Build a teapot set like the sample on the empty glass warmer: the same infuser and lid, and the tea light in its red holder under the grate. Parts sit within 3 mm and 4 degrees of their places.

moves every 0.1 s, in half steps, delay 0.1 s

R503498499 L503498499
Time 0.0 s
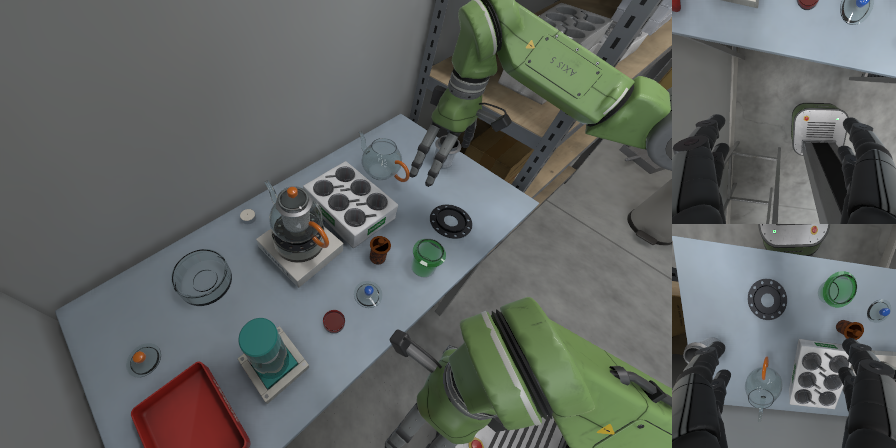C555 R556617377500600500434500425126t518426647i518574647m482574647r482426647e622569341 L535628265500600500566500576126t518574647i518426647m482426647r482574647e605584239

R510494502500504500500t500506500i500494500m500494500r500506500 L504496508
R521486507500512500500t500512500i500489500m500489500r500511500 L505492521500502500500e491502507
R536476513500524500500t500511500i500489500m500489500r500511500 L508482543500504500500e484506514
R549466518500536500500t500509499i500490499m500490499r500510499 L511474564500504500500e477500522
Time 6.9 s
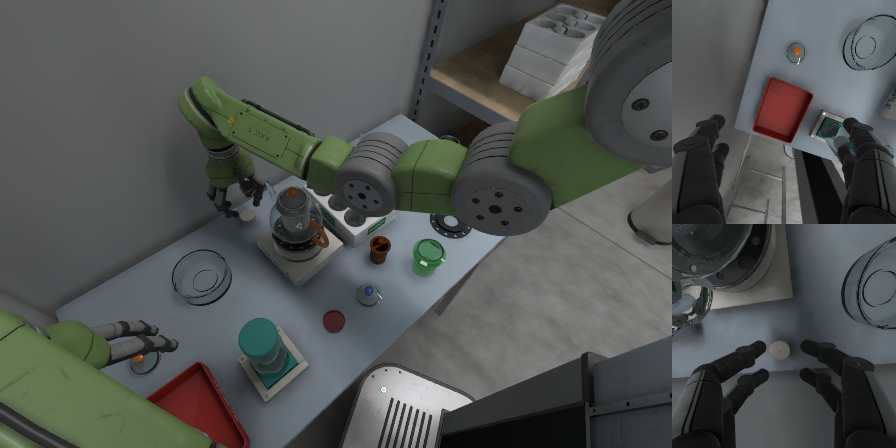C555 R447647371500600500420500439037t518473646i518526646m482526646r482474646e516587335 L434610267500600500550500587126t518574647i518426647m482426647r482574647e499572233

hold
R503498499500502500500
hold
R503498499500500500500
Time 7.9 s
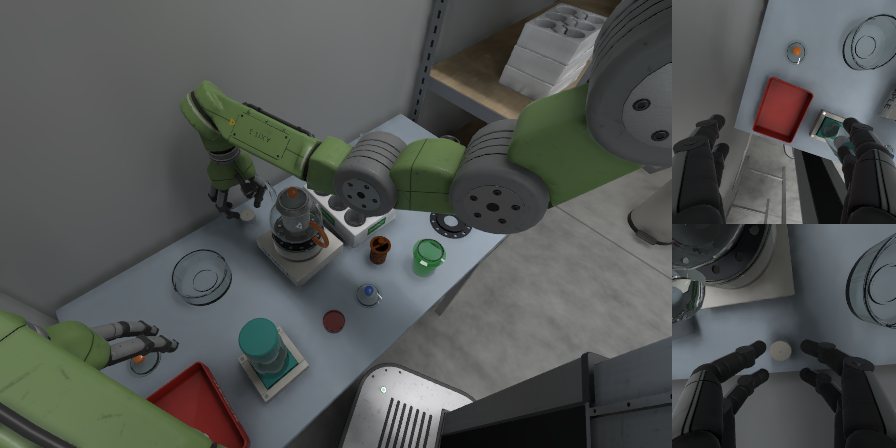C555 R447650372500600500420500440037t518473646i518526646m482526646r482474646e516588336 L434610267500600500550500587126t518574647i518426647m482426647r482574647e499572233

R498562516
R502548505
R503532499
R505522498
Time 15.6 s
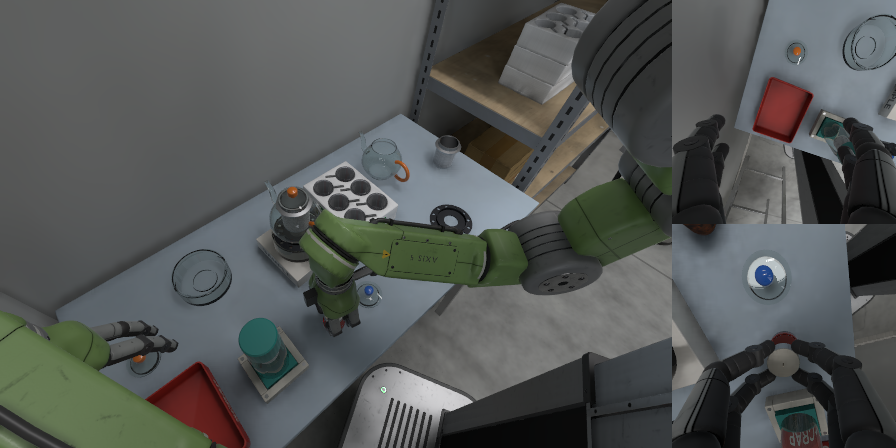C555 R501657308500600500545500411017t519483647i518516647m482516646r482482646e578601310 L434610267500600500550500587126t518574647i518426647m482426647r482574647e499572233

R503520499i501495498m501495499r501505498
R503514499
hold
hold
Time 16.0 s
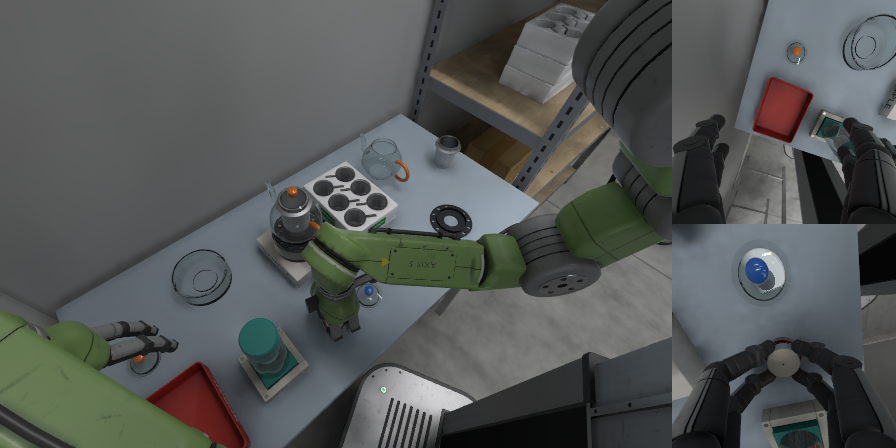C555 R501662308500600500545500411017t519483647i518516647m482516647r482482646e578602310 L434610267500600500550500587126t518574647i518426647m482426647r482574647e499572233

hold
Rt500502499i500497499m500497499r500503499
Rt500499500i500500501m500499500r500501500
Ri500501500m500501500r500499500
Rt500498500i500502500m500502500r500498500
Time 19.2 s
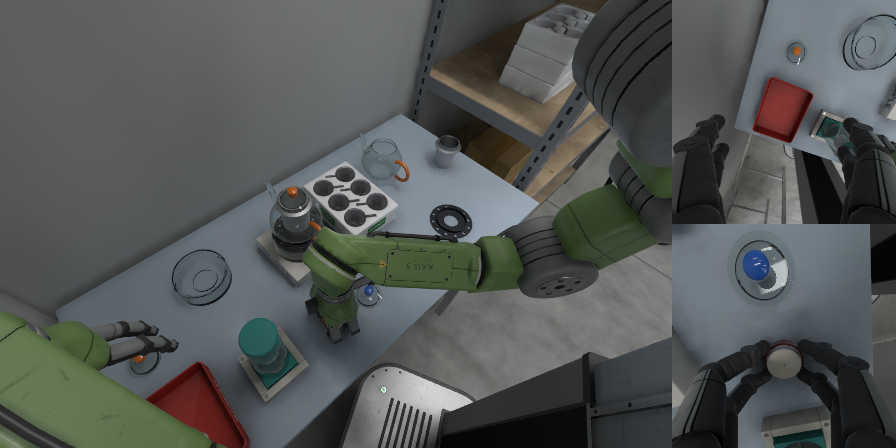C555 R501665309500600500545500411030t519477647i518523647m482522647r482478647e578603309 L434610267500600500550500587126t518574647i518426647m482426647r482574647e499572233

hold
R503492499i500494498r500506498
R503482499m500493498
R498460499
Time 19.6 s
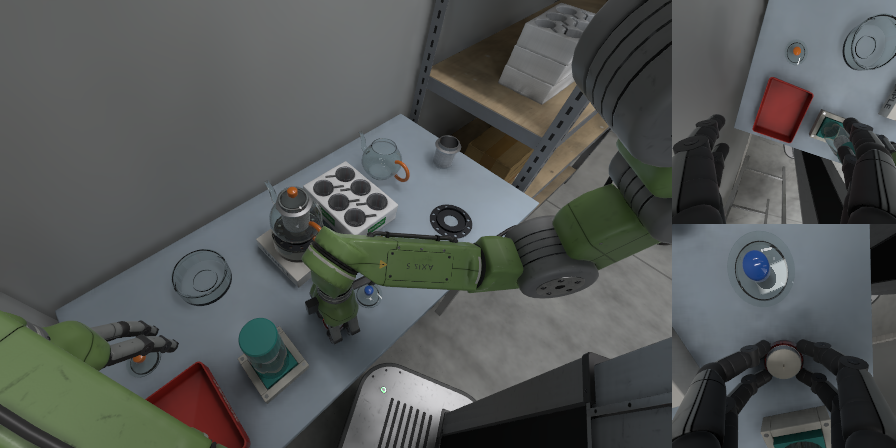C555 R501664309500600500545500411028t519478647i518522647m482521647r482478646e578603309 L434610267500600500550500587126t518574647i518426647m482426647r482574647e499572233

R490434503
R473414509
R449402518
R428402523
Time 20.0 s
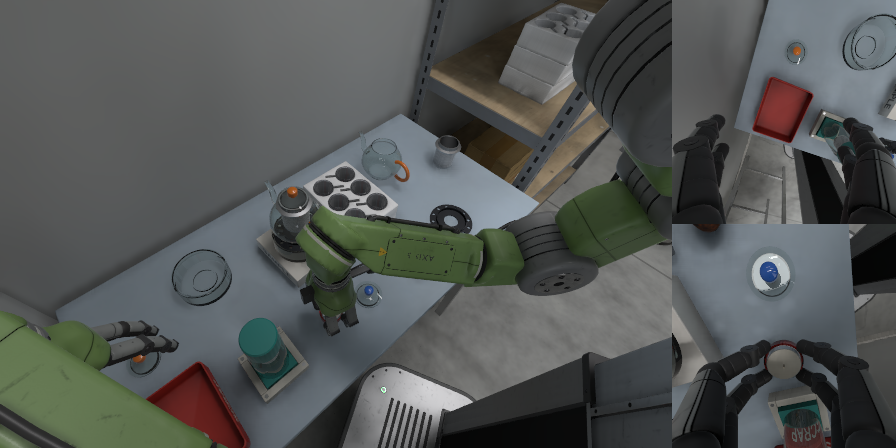C555 R498652310499600500545500411028t519478647i518522647m482521647r482478646e575600309 L434610267500600500550500587126t518574647i518426647m482426647r482574647e499572233

R416408527
R406424532
R396450535
R388482538
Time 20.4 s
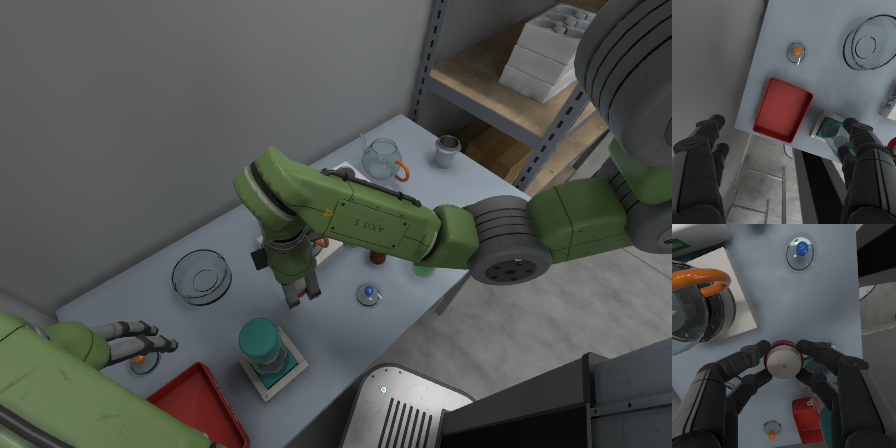C555 R480633315500600500545500411028t519478647i518522647m482521647r482478646e554592310 L434610267500600500550500587126t518574647i518426647m482426647r482574647e499572233

R385512537
R386534538
R386544538
R391546537501500503500
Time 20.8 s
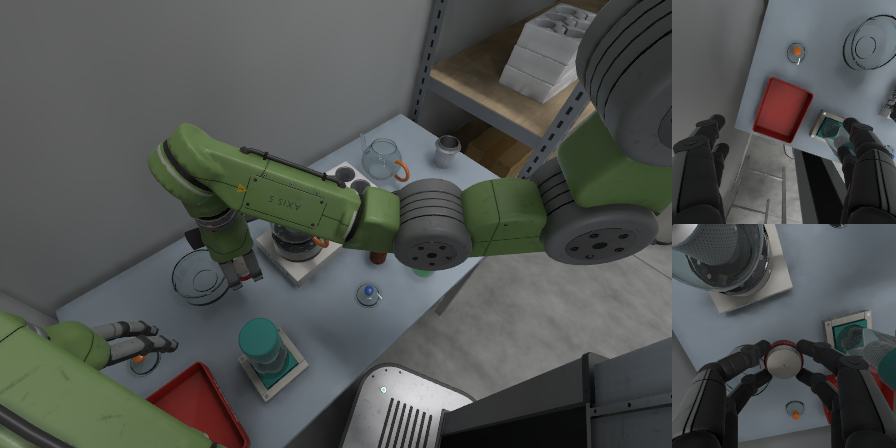C555 R453635324501600500545499411028t519478647i518522647m482521647r482478646e524588315 L434610267500600500550500587126t518574647i518426647m482426647r482574647e499572233

R396544535
R414536526
R440526519
R466516511
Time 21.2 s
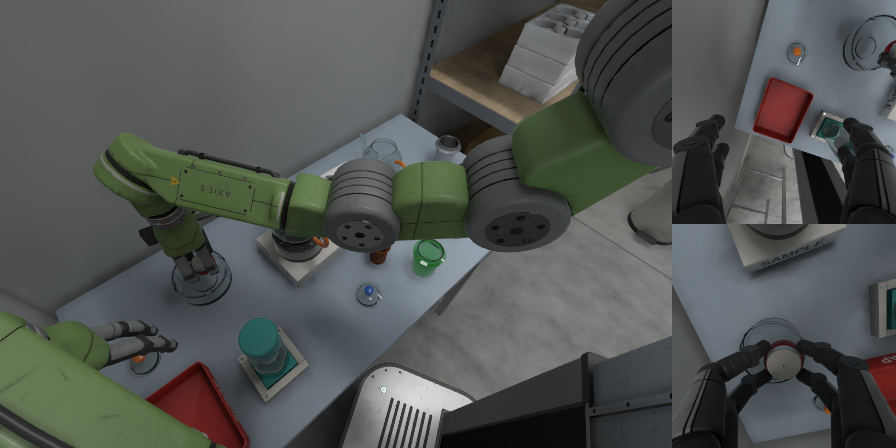C555 R434643330502600500545499411028t519478647i518522647m482521647r482478646e509583318 L434610267500600500550500587126t518574647i518426647m482426647r482574647e499572233

hold
hold
hold
R503502499499500502500
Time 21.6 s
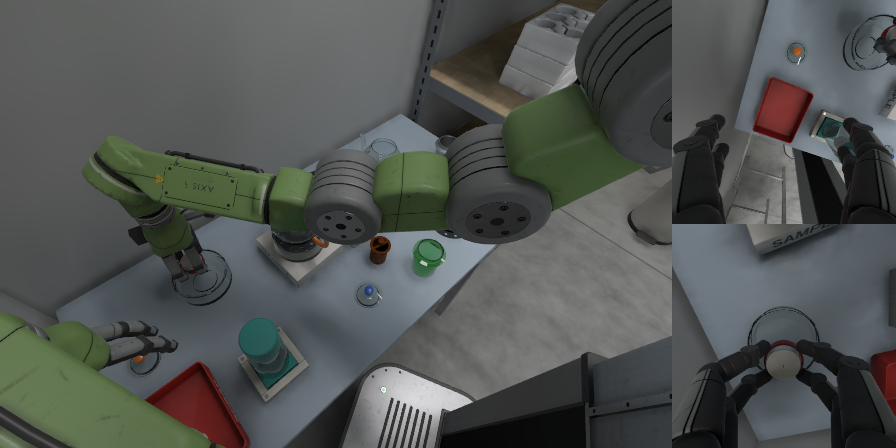C555 R429645331501600500545500411028t519478647i518522647m482521647r482478646e505582319 L434610267500600500550500587126t518574647i518426647m482426647r482574647e499572233

hold
R502500501
hold
hold
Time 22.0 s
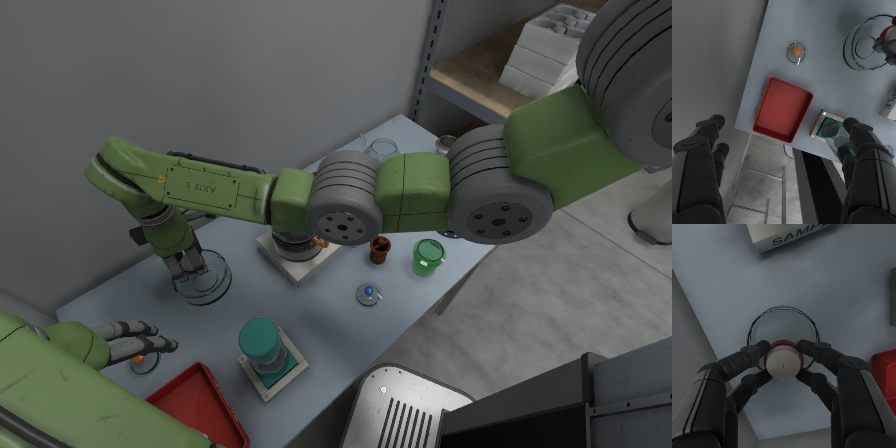C555 R429645331500600500545500411028t519478647i518522647m482521647r482478646e506582319 L434610267500600500550500587126t518574647i518426647m482426647r482574647e499572233

hold
hold
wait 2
R503516499
R504534499
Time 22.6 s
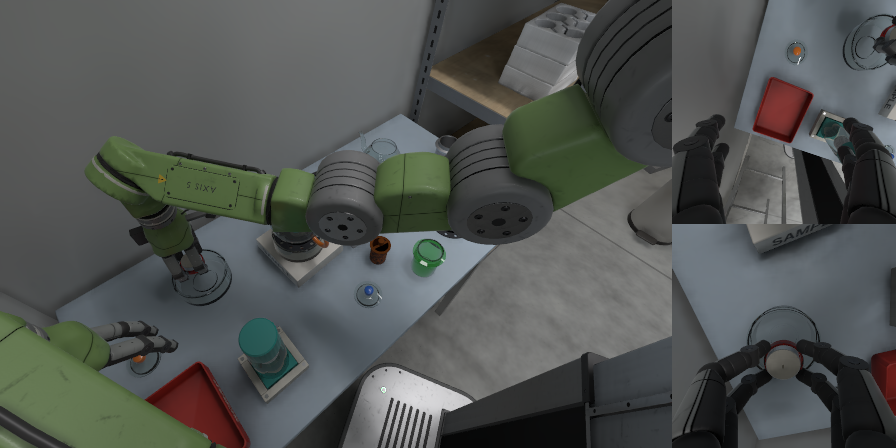C555 R429645331500600500545500411028t519478647i518522647m482521647r482478646e506582319 L434610267500600500550500587126t518574647i518426647m482426647r482574647e499572233

R504546499
R502546501
R503544499
R503536499
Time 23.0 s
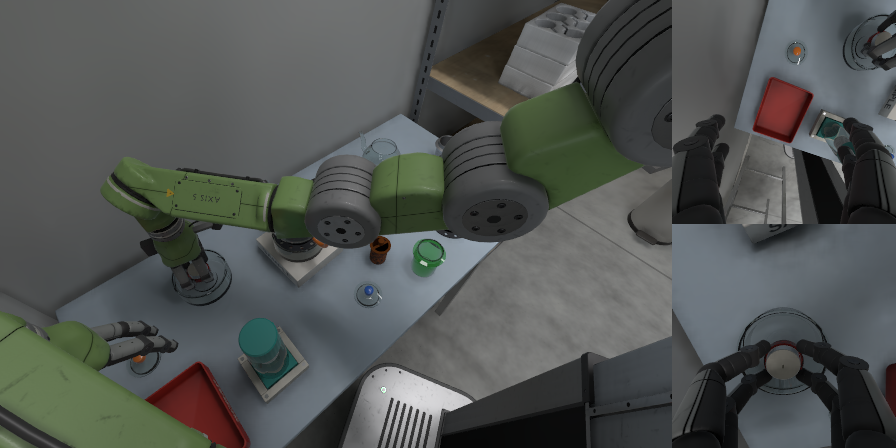C555 R429656331500600500545500411028t519478647i518522647m482521647r482478646e505584319 L434610267500600500550500587126t518574647i518426647m482426647r482574647e499572233

R503526499
R503516499
R502506501
hold
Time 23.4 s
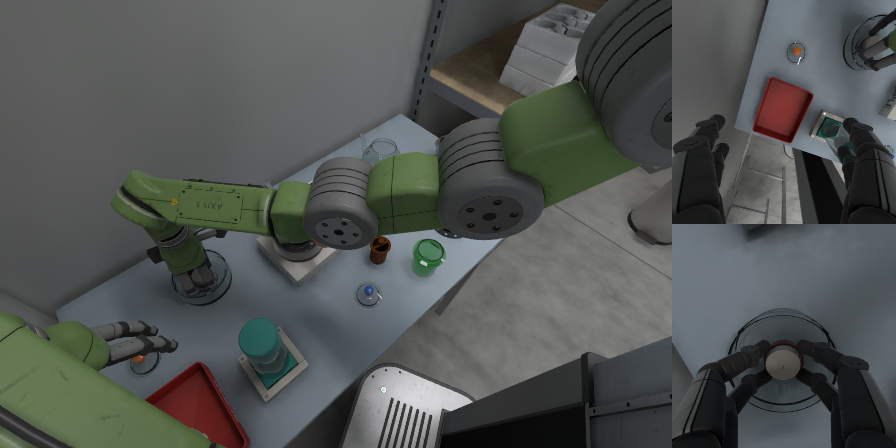C555 R429661331500600500545500411028t519478647i518522647m482521647r482478646e505585319 L434610267500600500550500587126t518574647i518426647m482426647r482574647e499572233

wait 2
Rt500503499i500497499m500497499r500503499
Rt500501500i500499500m500499500r500501500
Rt500499500i500501500m500501500r500499500
Rt500498500i500502500m500501500r500498500
Rt500498500m500502500r500498500
hold
R503494499
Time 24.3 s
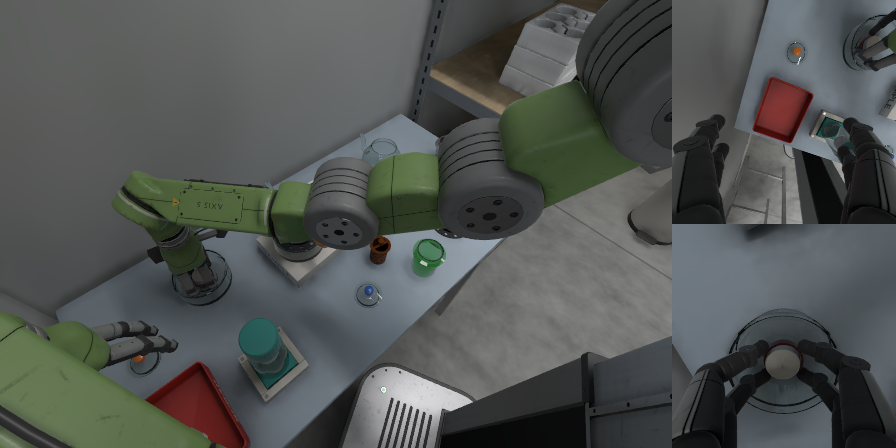C555 R429661331500600500545500411032t519476647i518524647m482523647r482476646e505585319 L434610267500600500550500587126t518574647i518426647m482426647r482574647e499572233

R503490499i500502500r500498500
R503482499
R504476499i500501500m500501500r500499500
R502466501r500501500
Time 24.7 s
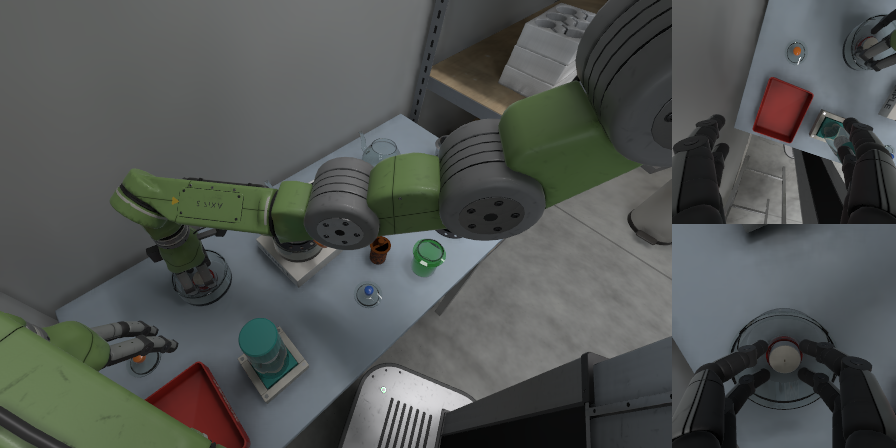C555 R429658331500600500545500411034t519475647i518525647m482524647r482475647e505585319 L434610267500600500550500587126t518574647i518426647m482426647r482574647e499572233

R504456499i500499500r500501500
R504438506
R512422515
R522410533
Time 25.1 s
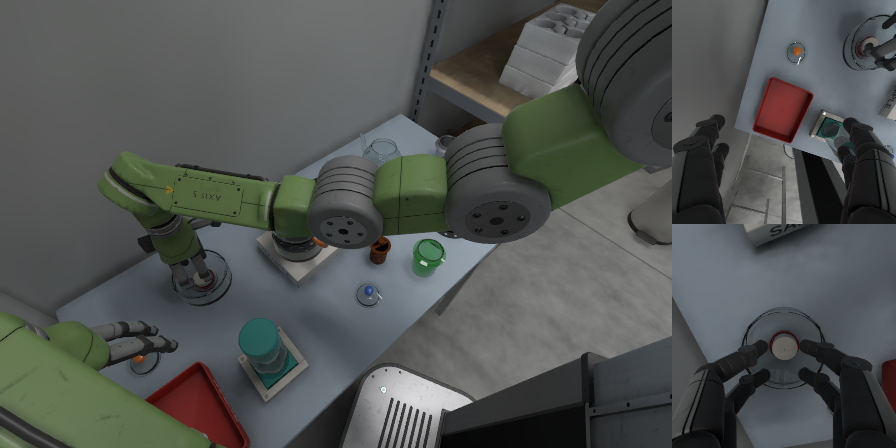C555 R429650332500600500545500411034t519475647i518525647m482525647r482476646e506584319 L434610267500600500550500587126t518574647i518426647m482426647r482574647e499572233

R537412556
R546414572
R552414579
R557412578
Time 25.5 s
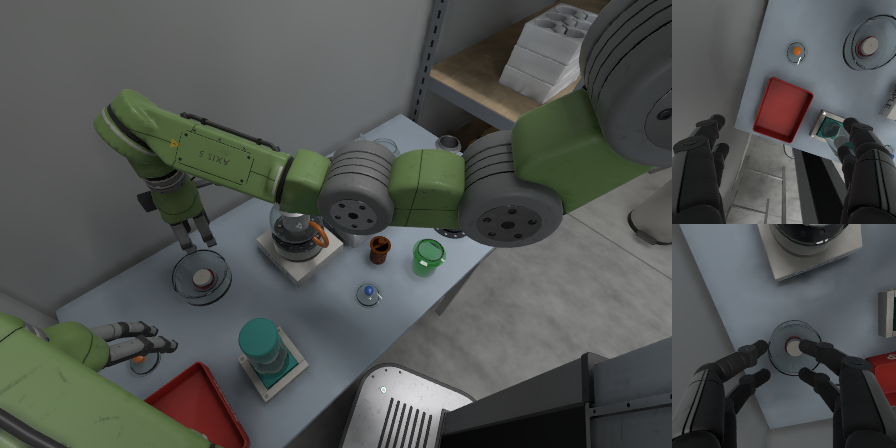C555 R437629344499600500545500411033t519475647i518525647m482525647r482476646e512579325 L434610267500600500550500587126t518574647i518426647m482426647r482574647e499572233

R558414576
R560416575
R563418574
R568432576
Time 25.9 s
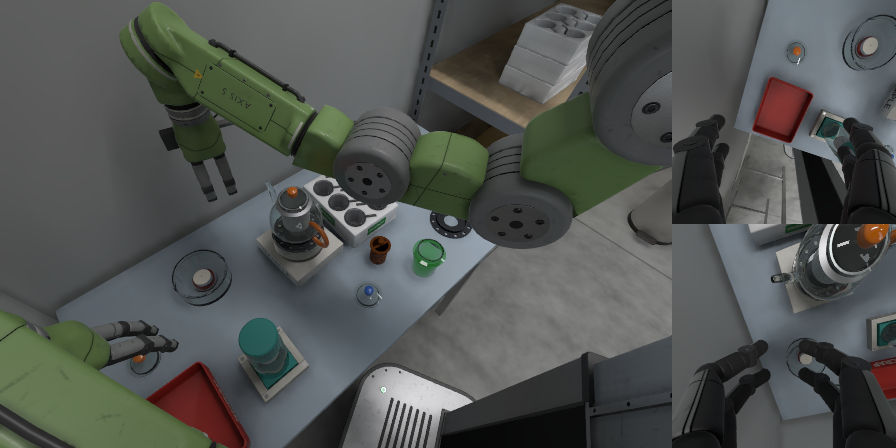C555 R447613359499600500545500411033t519475647i518525647m482525647r482476646e516572330 L434610267500600500550500587126t518574647i518426647m482426647r482574647e499572233

R577458581
R585488582
R590516579
R596536575
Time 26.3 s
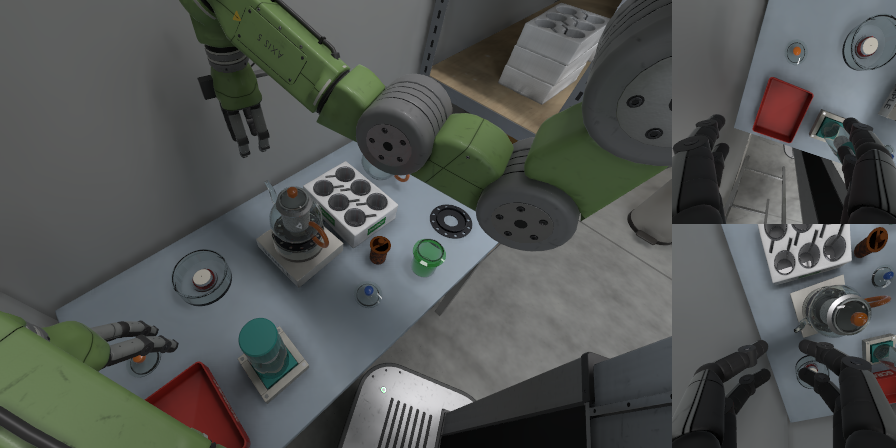C555 R462604376499600500545500411033t519475647i518525647m482525647r482476646e524566336 L434610267500600500550500587126t518574647i518426647m482426647r482574647e499572233

R601542568
R604542559
R607542551
R610544544
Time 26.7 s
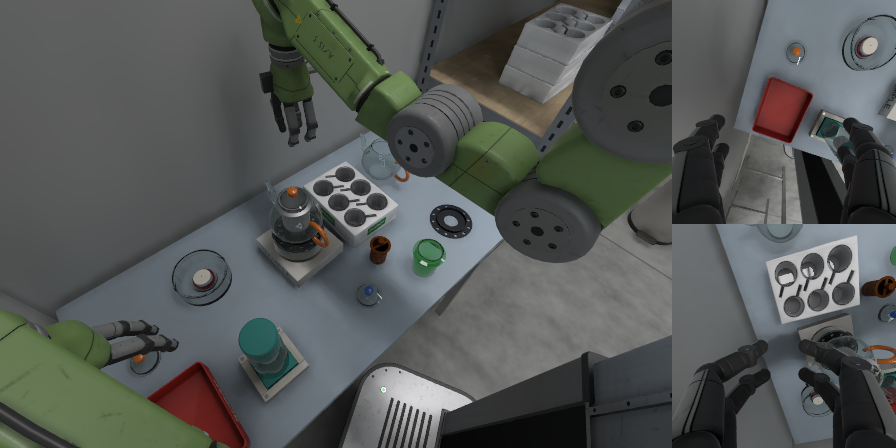C555 R483612391499600499545500411033t519475647i518525647m482525647r482476646e536572339 L434610267500600500550500587126t518574647i518426647m482426647r482574647e499572233

R613542535
R615542523e554520479
R619544511
R619542501
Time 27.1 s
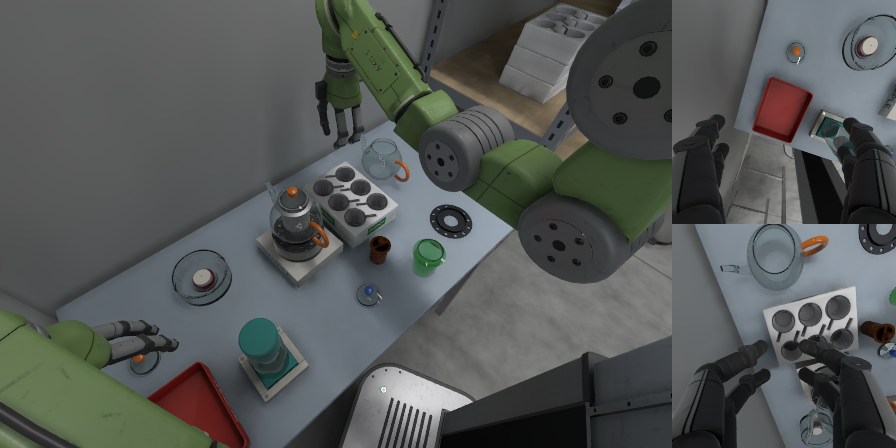C555 R510623400499600500545500411033t519475647i518525647m482525647r482476646e551579335 L434610267500600500550500587126t518574647i518426647m482426647r482574647e499572233

R619544488e547536459
R616540478e543534452
R616538468
R616524457
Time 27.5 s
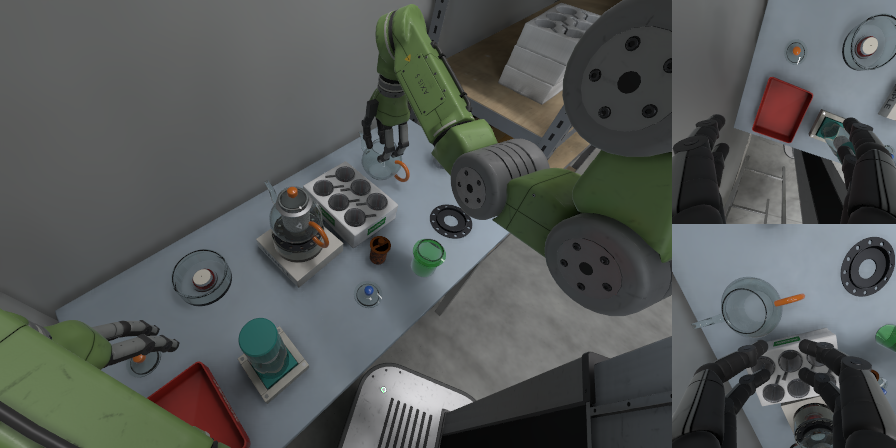C555 R532631399499600500545500411033t519475647i518525647m482525647r482476646e559584328 L434611267500600500550500587126t518574647i518426647m482426647r482574647e499573233

R615508448
R608500443
R593506442
R579528446
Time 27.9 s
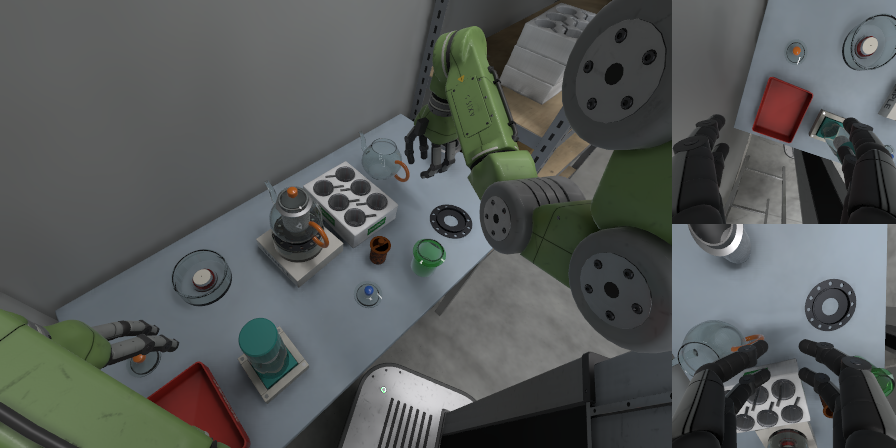C555 R558635388499600500545501411033t519475647i518525647m482525647r482476646e566585310 L434610267500600500550500587126t518574647i518426647m482426647r482574647e499573233

R569558451
R555572458
R542566466
R528546476
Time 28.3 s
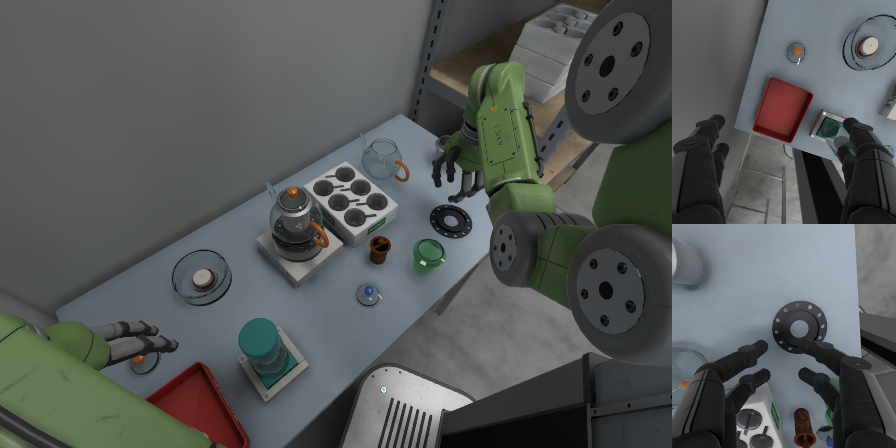C555 R571645379499600500545500411033t519475647i518525647m482525647r482476646e565589303 L434610267500600500550500587126t518574647i518426647m482426647r482574647e499573233

R516526486
R509510493
hold
R501500498
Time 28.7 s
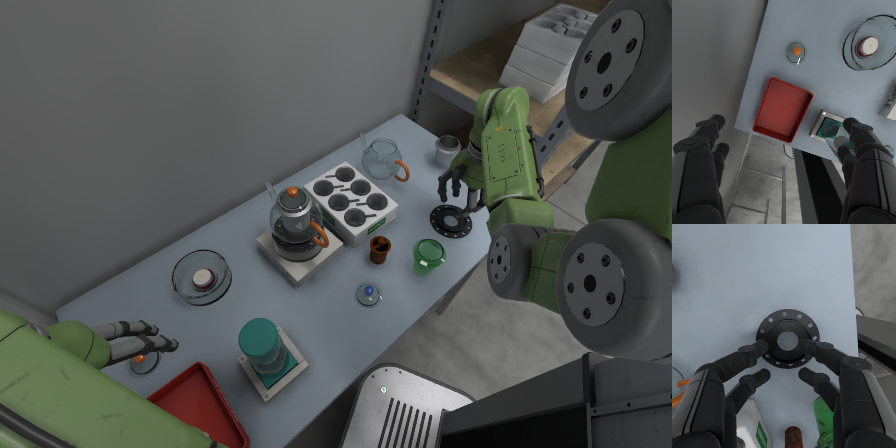C555 R575652376500600500545500411033t519475647i518525647m482525647r482476646e564591300 L434610267500600500550500587126t518574647i518426647m482426647r482574647e499573233

hold
hold
hold
R503504499t499495500i500505500m500505500r500495500
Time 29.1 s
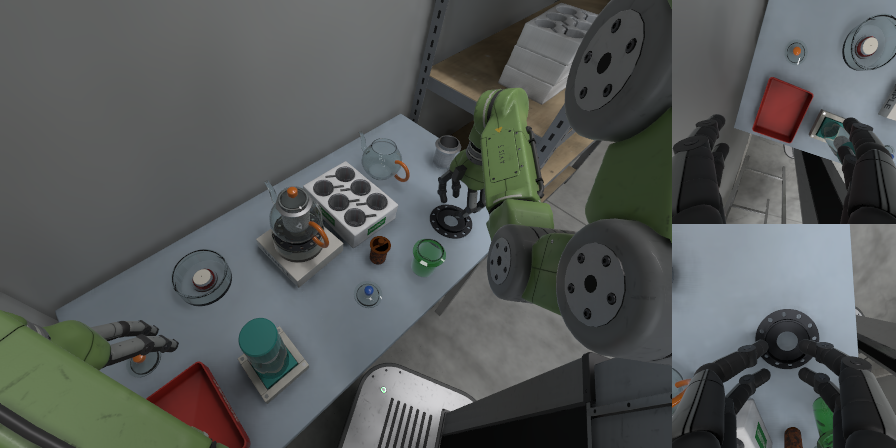C555 R575652376500600500545500411033t519475647i518525647m482525647r482476646e564591299 L434610267500600500550500587126t518574647i518426647m482426647r482574647e499573233

R503508499t499489500i500511500m500511500r500489500
R503510497t500485500i500516500m500515500r500484500e501516498 Le500498500
R503512497t500485500i500516500m500516500r500483500
R503512497
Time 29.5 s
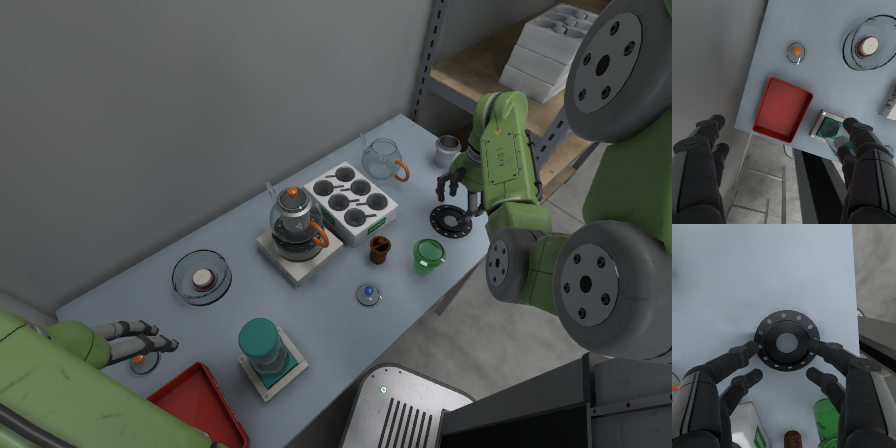C555 R575654375500600500545500411059t518462647i518537647m482537647r482463647e564592299 L434610267500600500550500587126t518574647i518426647m482426647r482574647e499572233

R503510499r500494500
R503512497
R503512497
R503512497
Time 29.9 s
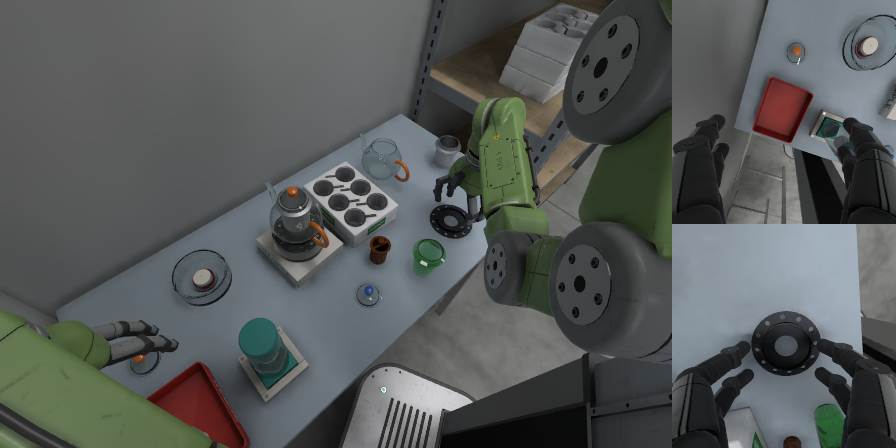C555 R575657375500600500545500411073t518455647i518545647m482545647r482455647e564594299 L434610267500600500550500587126t518574647i518426647m482426647r482574647e499572233

R503512497
R501512496i500501500
R501512498
R502512501
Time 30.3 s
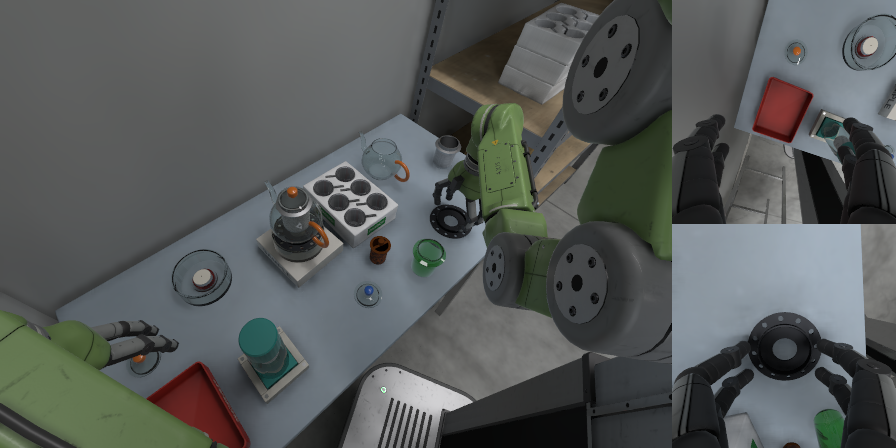C555 R576659375500600500545500411074t518455647i518545647m482545647r482455647e564595299 L434610267500600500550500587126t518574647i518426647m482426647r482574647e499572233

R503514499
R501516498
R501516498
R503510499
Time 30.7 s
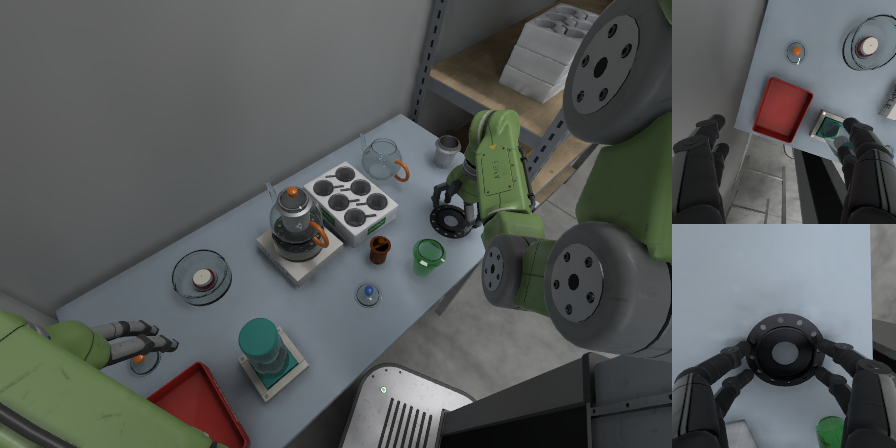C555 R576663375500600500545500411074t518455647i518545647m482545647r482455647e564596299 L434610267500600500550500587126t518574647i518426647m482426647r482574647e499572233

hold
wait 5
Rt500505500i500495500m500496500r500505500
hold
Rm500496500r500505500
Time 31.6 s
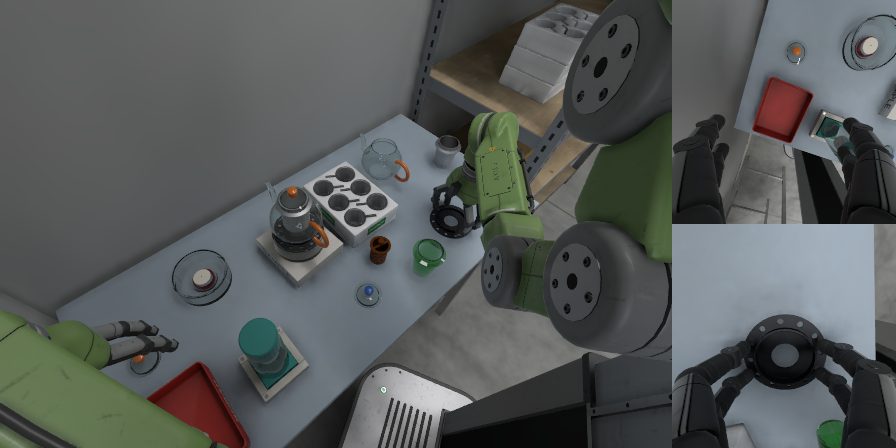C555 R576664375500600500545500411069t518458647i518543647m482543647r482457647e564596299 L434610267500600500550500587126t518574647i518426647m482426647r482574647e499572233

Rt500505500i500495500m500495500r500505500
Rt500505500i500495500m500495500r500505500
Rt500505500i500495500m500495500r500505500
Rt500505500i500495500m500500499r500505500
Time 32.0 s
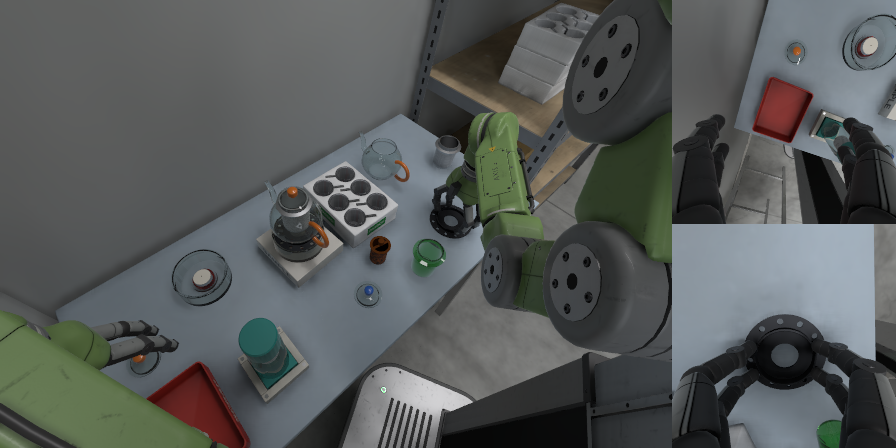C555 R576664375500600500545500411059t518463647i518538647m482539647r482462647e564596299 L434610267500600500550500587126t518574647i518426647m482426647r482574647e499572233

Rt500500499i500495500r500505500
Ri500495500m500501500r500505500
Rt500498500i500494500r500505500
Rt500504500i500495499m500495500r500505499
Rt500510499i500488498m500488499r500512498
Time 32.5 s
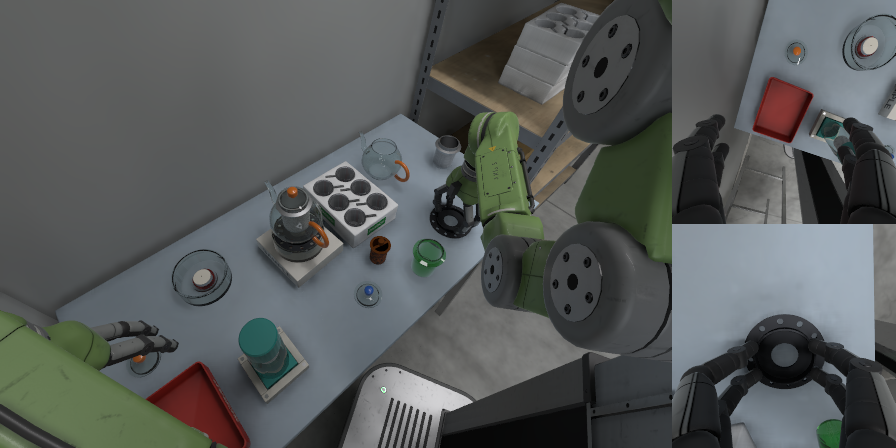C555 R576663375500600500545500411055t518464646i518535647m482539647r482465647e564596299 L434610267500600500550500587126t518574647i518426647m482426647r482574647e499572233

Rt500513498i500482496m500482497r500519496
Rt500510498i500481496
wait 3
R501500498
R501498498
hold
R502496501
hold
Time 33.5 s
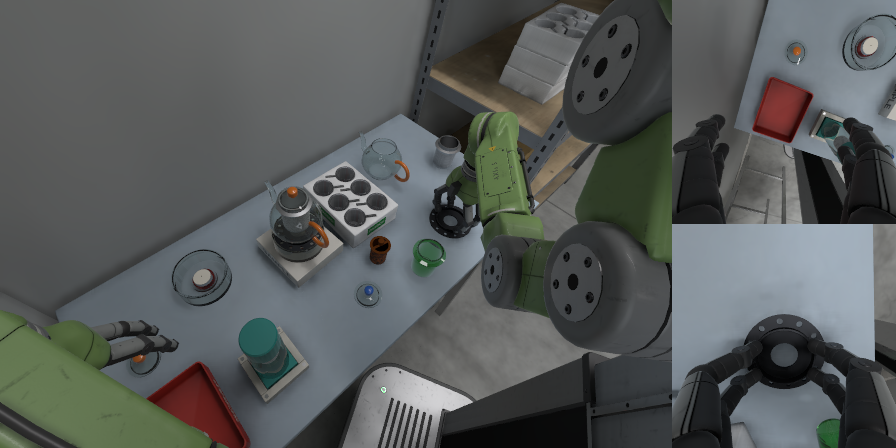C555 R576663375500600500545500411050t518469646i518535647m482536647r482465647e564596299 L434610267500600500550500587126t518574647i518426647m482426647r482574647e499572233

hold
hold
R501496498
R501492498
R501476498
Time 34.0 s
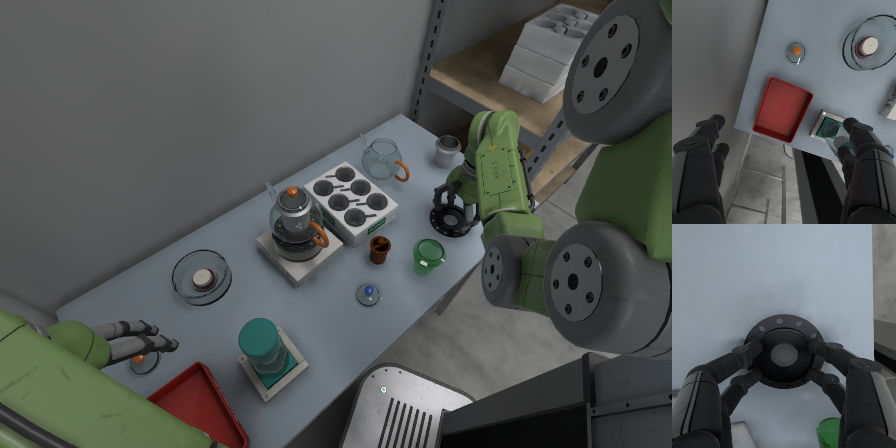C555 R576662375500600500545500411050t518469646i518535647m482536647r482465647e564596299 L434610267500600500550500587126t518574647i518426647m482426647r482574647e499572233

R500456500
R491434514
R474416531
R457410548
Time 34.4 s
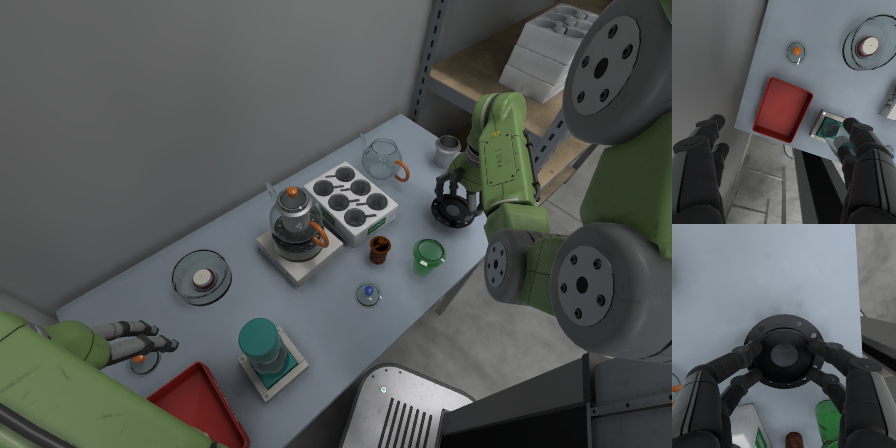C555 R574652377500600500545500411050t518469646i518535647m482536647r482465647e565593300 L434610267500600500550500587126t518574647i518426647m482426647r482574647e499572233

R446412561
R434418570
R425430573
R416442574
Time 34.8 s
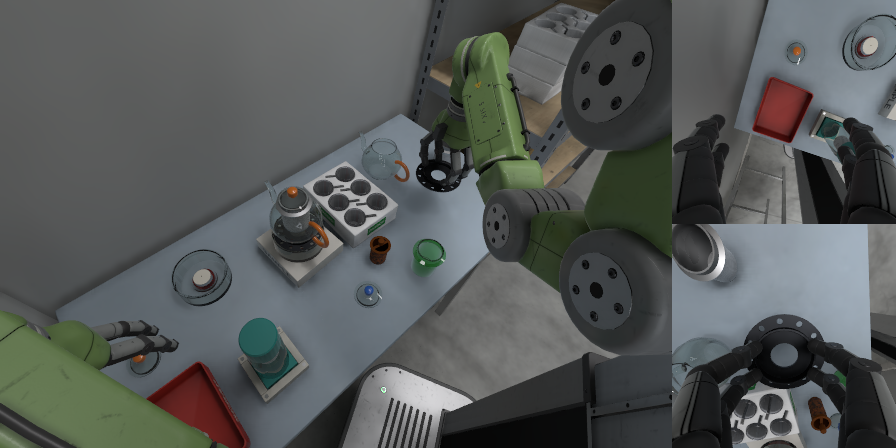C555 R561634390500600500545500411050t518469646i518535647m482536647r482465647e566588313 L434610267500600500550500587126t518574647i518426647m482426647r482574647e499572233

R406452570
R398458563
R394462553
R388464538
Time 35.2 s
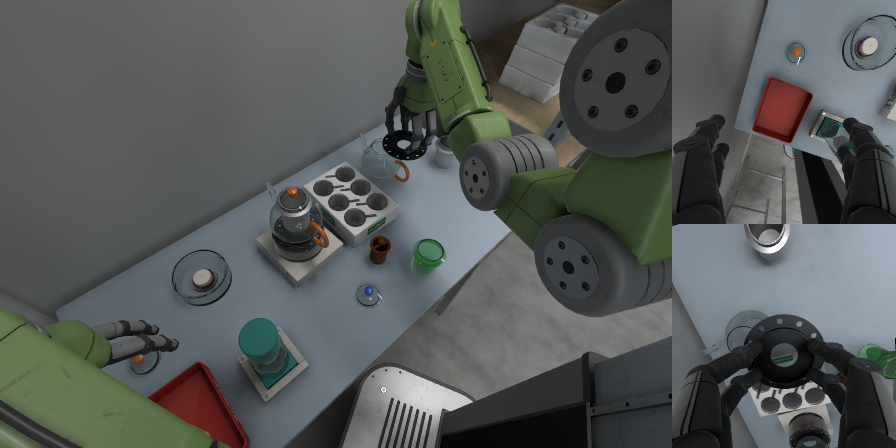C555 R540624405501600499545499411050t518469646i518535647m482536647r482465647e560582331 L434610267500600500550500587126t518574647i518426647m482426647r482574647e499572233

R384464522
R382462502
R383462483
R385464465
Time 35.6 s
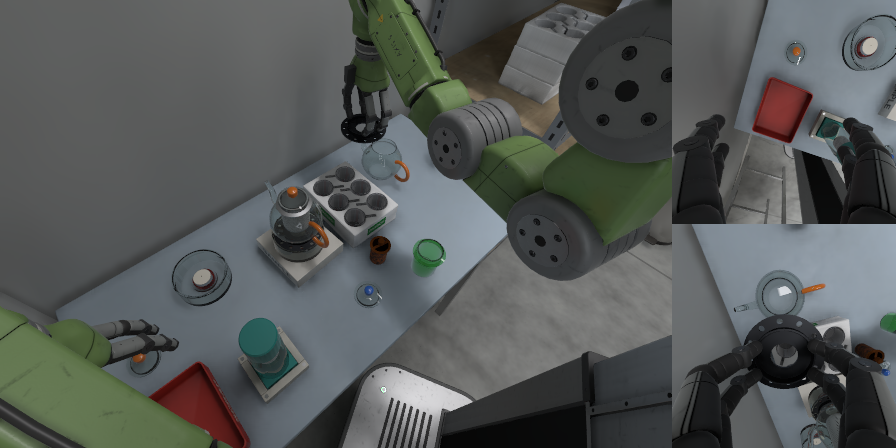C555 R515617408501600499545499411050t518469646i518535647m482536647r482465647e550577342 L434610267500600500550500587126t518574647i518426647m482426647r482574647e499572233

R391464450
R395462437e456470486
R403462427e461466478 Le497500501
R408464418
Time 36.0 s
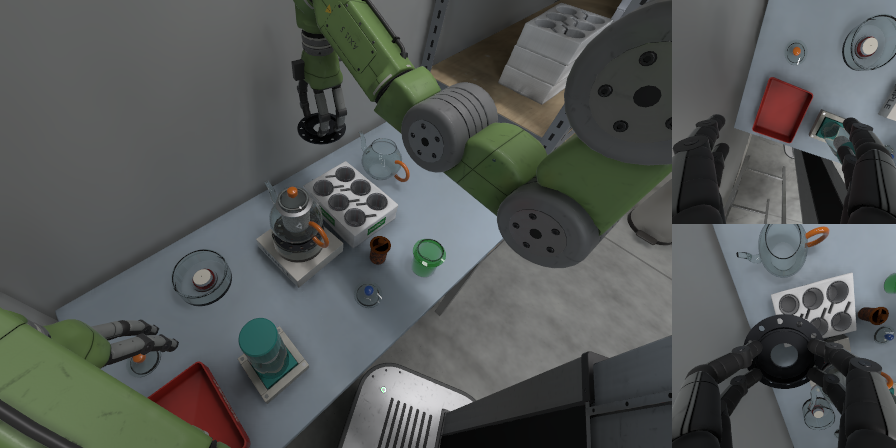C555 R491609397501600500545500411050t518469646i518535647m482536647r482465647e540571342 L434610267500600500550500587126t518574647i518426647m482426647r482574647e499572233

R412468413
R416470410
R417478406
R418488402
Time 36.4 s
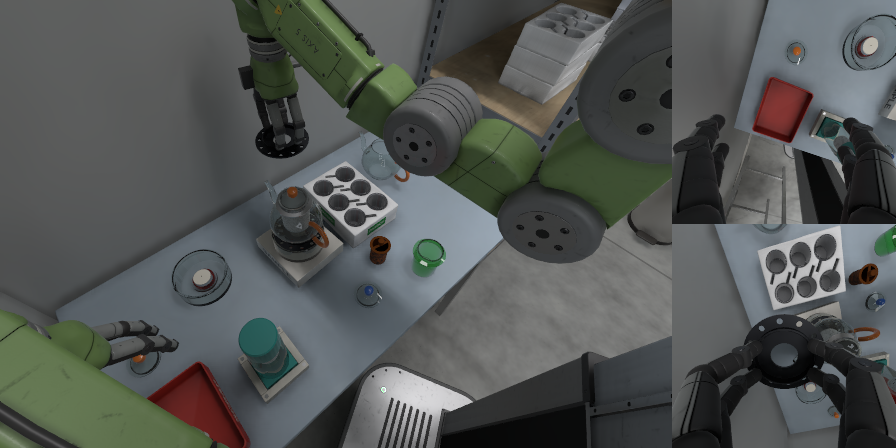C555 R472603378500600500545500411050t518469646i518535647m482536647r482465647e532567336 L434610267500600500550500587126t518574647i518426647m482426647r482574647e499572233

R418500402
R421518406
R426540410
R432562418
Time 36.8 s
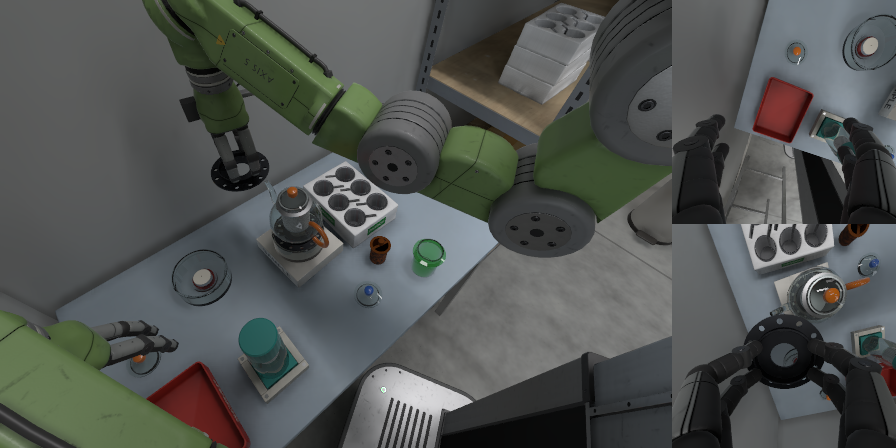C555 R455605358501600500545500411050t518469646i518535647m482536647r482465647e523568329 L434610267500600500550500587126t518574647i518426647m482426647r482574647e499572233

R439580429
R444590437
R445596442
R444594448
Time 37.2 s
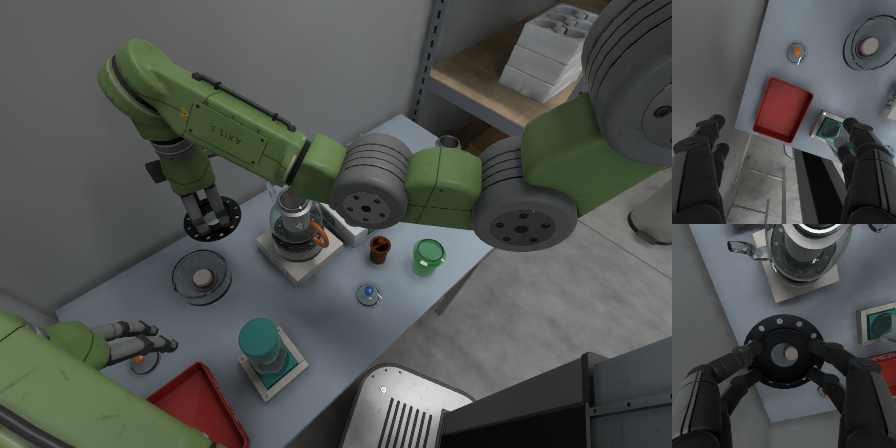C555 R442622342501600500545500411050t518469646i518535647m482536647r482465647e514579324 L434610267500600500550500587126t518574647i518426647m482426647r482574647e499572233

R445590452
R452574461
R466552475
R481530487
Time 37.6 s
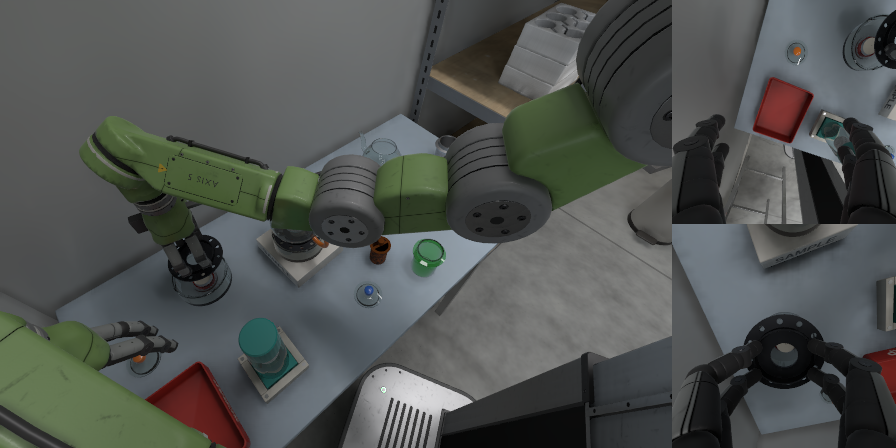C555 R430640332501600500545499411050t518469646i518535647m482536647r482465647e507585320 L434610267500600500550500587126t518574647i518426647m482426647r482574647e499572233

hold
hold
hold
hold
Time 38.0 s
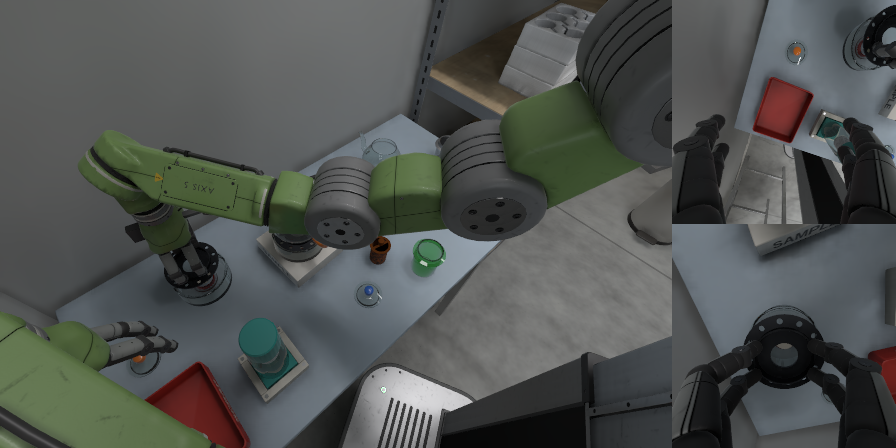C555 R429643331500600500545500411050t518469646i518535647m482536647r482465647e505585319 L434610267500600500550500587126t518574647i518426647m482426647r482574647e499572233

hold
R501500503
hold
hold
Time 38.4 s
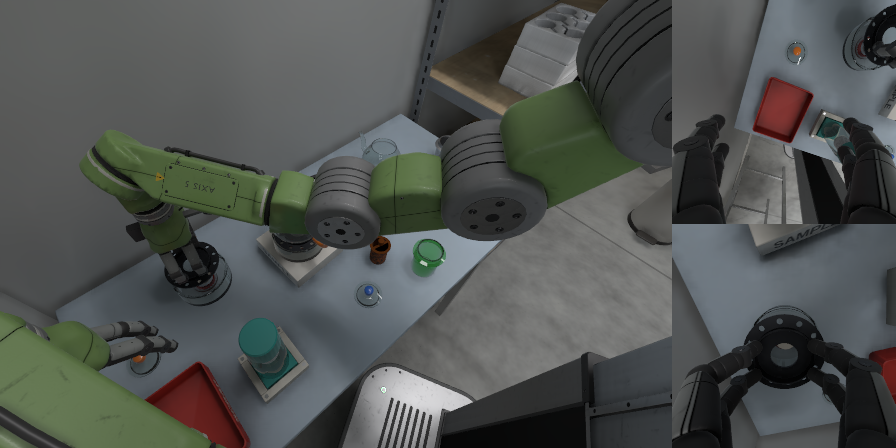C555 R429643332500600500545500411050t518469646i518535647m482536647r482465647e505585319 L434610267500600500550500587126t518574647i518426647m482426647r482574647e499572233

hold
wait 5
R504512499
R506530500
R507540498
